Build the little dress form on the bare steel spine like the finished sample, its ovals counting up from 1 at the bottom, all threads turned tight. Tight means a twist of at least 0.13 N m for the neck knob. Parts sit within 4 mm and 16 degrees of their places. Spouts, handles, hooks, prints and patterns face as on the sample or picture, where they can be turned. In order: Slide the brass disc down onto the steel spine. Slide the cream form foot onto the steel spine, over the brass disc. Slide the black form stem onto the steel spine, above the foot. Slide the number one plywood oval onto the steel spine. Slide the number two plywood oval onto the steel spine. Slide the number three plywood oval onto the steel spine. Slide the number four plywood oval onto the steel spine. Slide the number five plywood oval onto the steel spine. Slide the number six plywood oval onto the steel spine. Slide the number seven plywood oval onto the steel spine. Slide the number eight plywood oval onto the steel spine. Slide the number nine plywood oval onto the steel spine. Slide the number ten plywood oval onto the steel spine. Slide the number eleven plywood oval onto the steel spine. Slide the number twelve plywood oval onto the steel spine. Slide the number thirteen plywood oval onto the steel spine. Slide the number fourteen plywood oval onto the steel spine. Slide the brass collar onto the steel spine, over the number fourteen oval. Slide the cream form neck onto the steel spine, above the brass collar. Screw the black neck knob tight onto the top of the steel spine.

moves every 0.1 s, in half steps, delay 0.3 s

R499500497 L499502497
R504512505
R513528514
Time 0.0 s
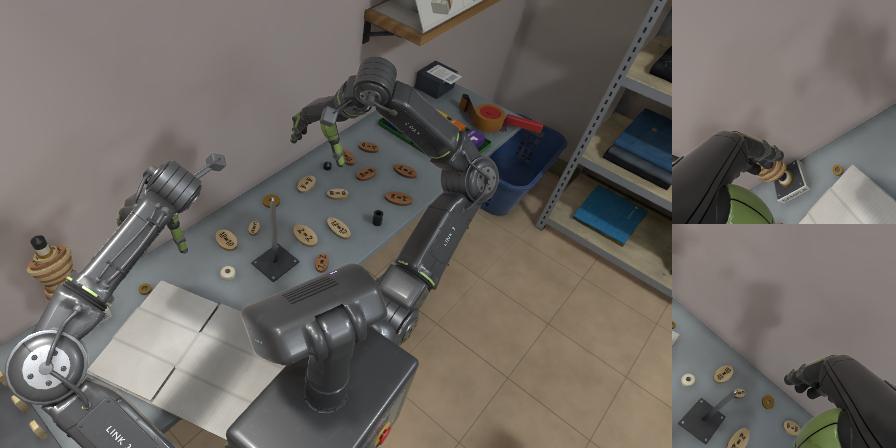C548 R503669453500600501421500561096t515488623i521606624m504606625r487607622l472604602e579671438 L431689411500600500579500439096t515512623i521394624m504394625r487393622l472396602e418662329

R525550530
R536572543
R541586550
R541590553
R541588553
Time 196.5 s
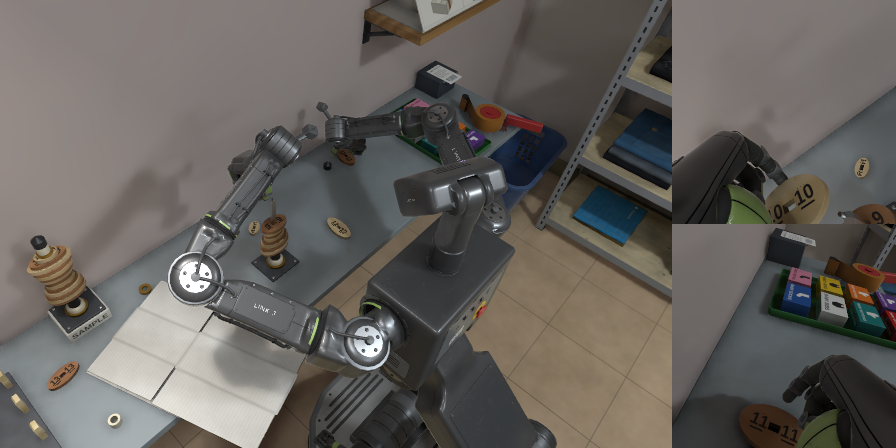C548 R526770576478593531582500557041t515508624i515586625m506543574r490540566l479539560e583703523 L470709463500600500573500431030t515484624i515424626m506455563r490457556l478458551e453686383

hold
L501502498
hold
hold
L499504497500502500500
L499508497
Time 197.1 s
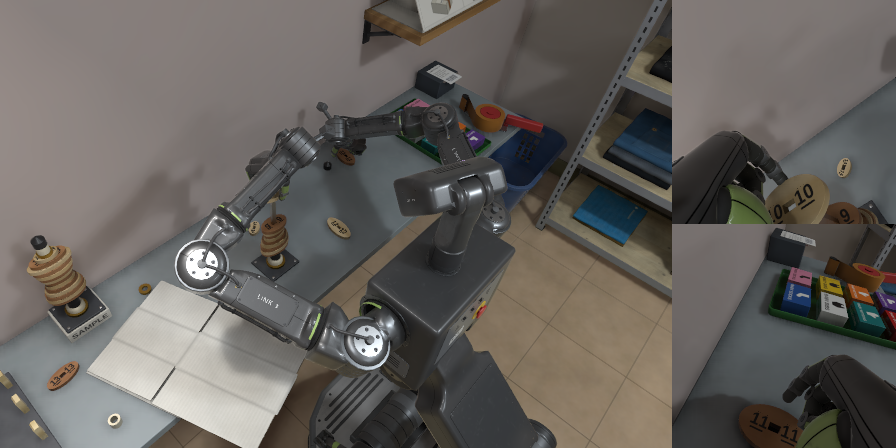C548 R526770576478593531582500557041t515508624i515586625m506543574r490540566l479539560e583703524 L478711466500600500573500432030t515484624i515424626m506455563r490457556l478458551e454686388

L499510497
L501512498502500501500
L501512498
L502510496
L502510496
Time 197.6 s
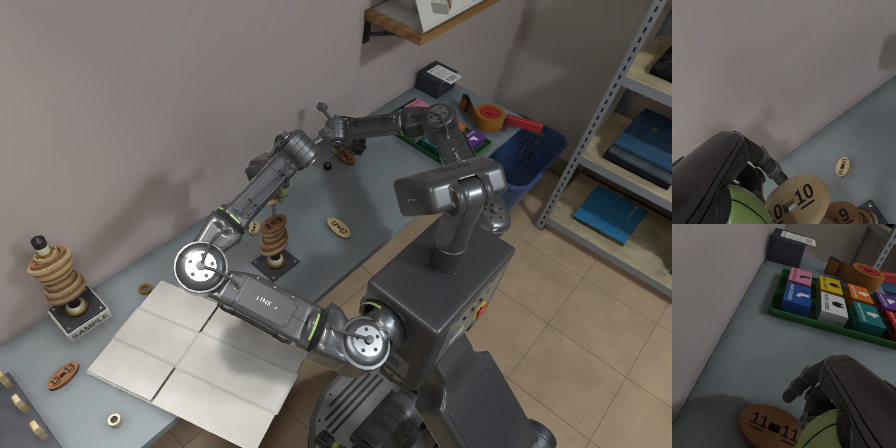C548 R526770576478593531582500557041t515508624i515586625m506543574r490540566l479539560e583703524 L478713466500600500573500431030t515484624i515424626m506455563r490457556l478458551e454687388

L501512498
L501512498
L501510498
L501510498
L501510498
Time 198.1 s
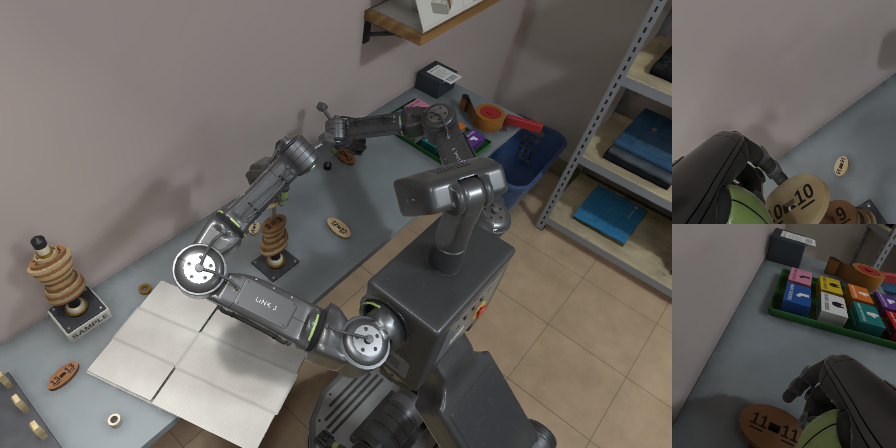C548 R526770576478593531582500557041t515508624i515586625m506543574r490540566l479539560e583703523 L478716466500600500573500431030t515484624i515424626m506455563r490457556l478458551e453688388

L501512498
L501512498
L501510498
L501506498
hold
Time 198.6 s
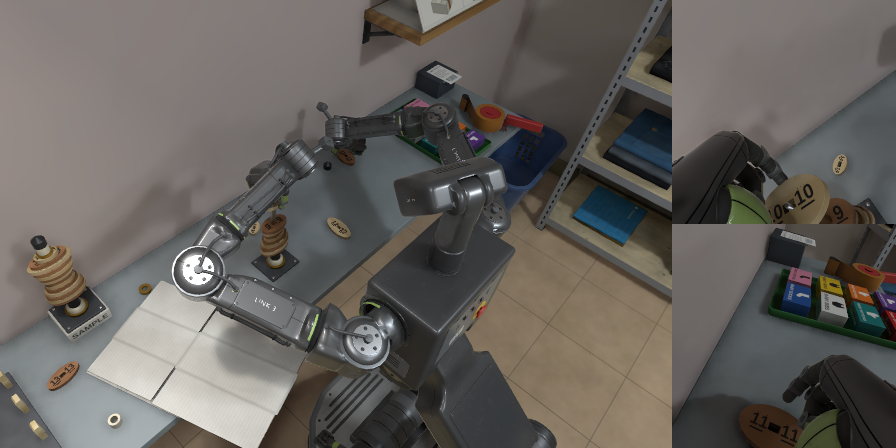C548 R526770576478593531582500557041t515508624i515586625m506543574r490540566l479539560e583703523 L478719466500600500573500431030t515484624i515424626m506455563r490457556l478458551e453690387

hold
L501514498504500495500
L499530497511500490500
L494538493522500481500e477542453
L493540492530500472500
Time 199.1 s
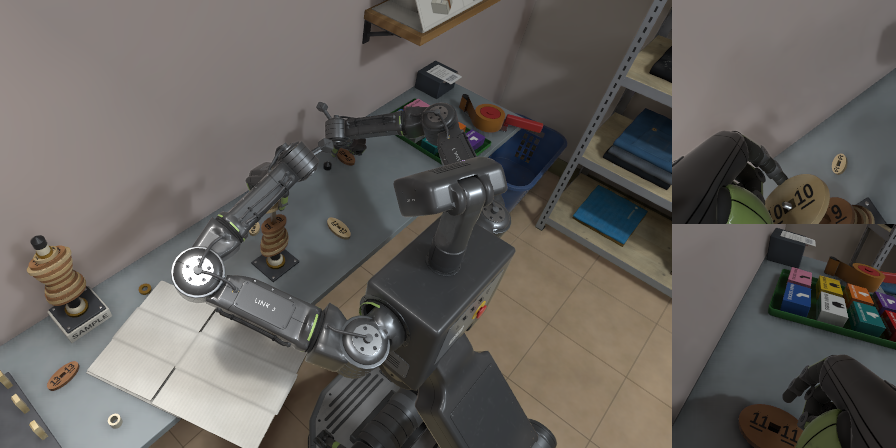C548 R526770576478593531582500557041t515508624i515586625m506543574r490540566l479539560e583703523 L478720466501600501573500431030t515484624i515424626m506455563r490457556l478458551e452691387

L494544493533500471500
L496548494527500475500
L497544497515500485500
L499536497
L501522498
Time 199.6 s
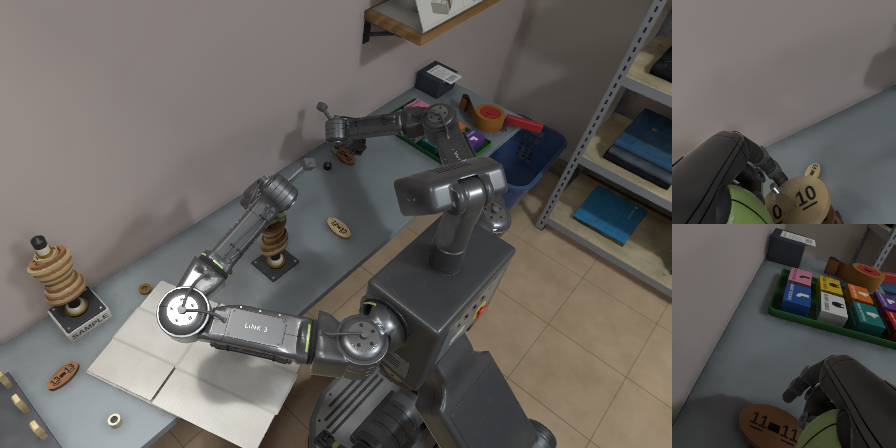C548 R526770576478593531582500557041t515508624i515586625m506543574r490540566l479539560e583702524 L477731466522595524573501431030t515485624i515424625m506455563r490457556l478458551e447703375

hold
hold
hold
R506516507500502500500 Lt500494499i501505499
R511530514 L499502497t500501500i500501500
R510536511501502498500 Lt500502500i500498500
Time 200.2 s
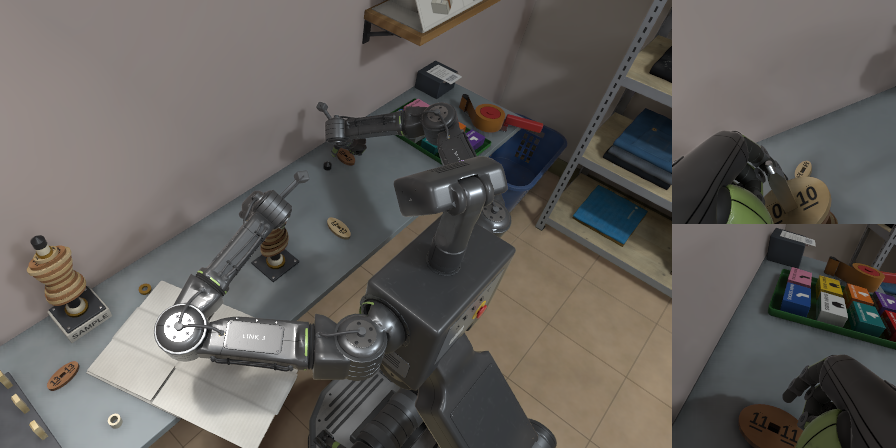C548 R526770576478593531582500557041t515508624i515586625m506543574r490540566l479539560e583702524 L477736465526593527573500431030t515485624i515425625m506455563r490457556l478458551e446710369

R506532505t500506500i500494500 L498500495t500504500i500496500
R502520501t500512500i500488500 L489492486t500509500i500489500m500501503r500501502l500501501
R503508499i500488500 L476484471m500501506r501503503l501503503
Rt499504500i500497500r500500499 L457478450t500504500i500494500r500501505l500501504
R503504499500500500500t499508499i501494499m500500498r500500497l500500498 L442476434m500500506r500501503l500501503
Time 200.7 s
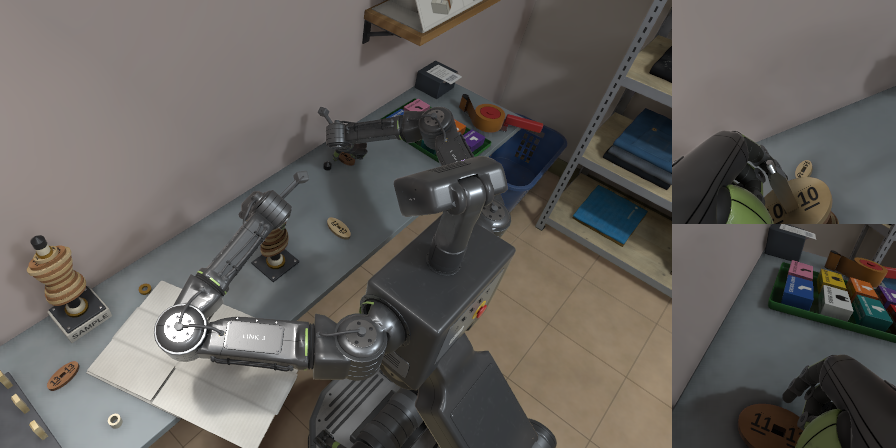C548 R528777578480593531583499556038t516510624i515583625m506543574r490540566l479539560e582707524 L477736465526593527573500431035t516488624i515421625m506455563r490457556l478458551e446710368

Rt499512498i501491498m500500497l501500497 L447482441m500500505r500499505l501500506
Rm500500497r500500497 L465488460m500501505r500501505
Rt500512498i501489498m500500497r500500497l501501497 L485494480r500501505
Rm500500497 L496498494
Rm500500497r500500497l500500498 Lm500500501
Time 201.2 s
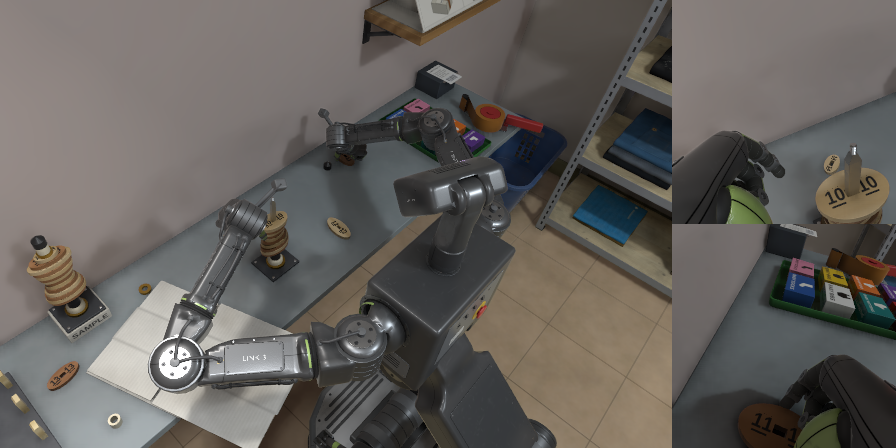C548 R528777578479593531583500556028t516517624i515575625m506543572r490540564l479539558e583707524 L465731452526593528573500432044t516494624i515413625m506456571r490459561l478460555e447710352

Rt499512499m500500497r500500497l500500498
hold
Rm500500497r499501497l500501498
R501492498 L493506492t499494500i500505500e504494486
R499468493m500500497l500501498 L478512481499498502500
